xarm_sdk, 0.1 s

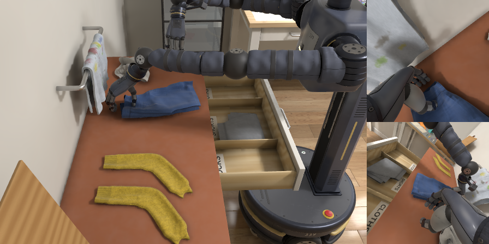R 567 -180 858, 0 0 -100, 9 100 0, 30, tips 15 24 124, 21 69 125, 4 70 125, -13 70 122, -28 71 109. L 780 58 770, -6 0 -100, -100 -7 6, 54, tips 15 -12 124, 21 -81 125, 4 -81 126, -13 -81 122, -27 -84 109. Base. Camera 573 1121 1550, -1 -77 -63, -100 1 0
right.set_servo_cartesian([566.6, -180.4, 858.1, 179.8, 0.1, 174.7])
right.set_gripper_position(269)
right.move_thumb(15.2, 24.0, 124.3)
right.move_index(20.7, 69.1, 125.0)
right.move_middle(3.8, 69.7, 125.3)
right.move_ring(-12.5, 69.8, 121.5)
right.move_little(-28.0, 71.4, 109.1)
left.set_servo_cartesian([780.2, 57.9, 769.8, 176.7, 0.1, -86.2])
left.set_gripper_position(478)
left.move_thumb(15.1, -12.1, 124.4)
left.move_index(20.8, -81.3, 125.4)
left.move_middle(4.5, -80.8, 125.6)
left.move_ring(-12.7, -81.3, 121.8)
left.move_little(-27.2, -84.4, 109.3)
base.move(0.0, 0.0, 0.0)

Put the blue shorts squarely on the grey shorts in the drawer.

right.set_servo_cartesian([566.6, -180.2, 858.2, 179.8, 0.1, 174.7])
right.set_gripper_position(270)
right.move_thumb(15.1, 23.8, 124.3)
right.move_index(20.7, 68.9, 125.0)
right.move_middle(3.7, 69.6, 125.3)
right.move_ring(-12.9, 69.8, 121.2)
right.move_little(-28.0, 71.5, 109.1)
left.set_servo_cartesian([780.4, 58.9, 765.6, 176.7, 0.1, -86.2])
left.set_gripper_position(480)
left.move_thumb(15.3, -11.9, 124.4)
left.move_index(20.7, -81.5, 125.4)
left.move_middle(4.5, -80.9, 125.5)
left.move_ring(-12.7, -81.5, 121.8)
left.move_little(-27.4, -83.5, 109.3)
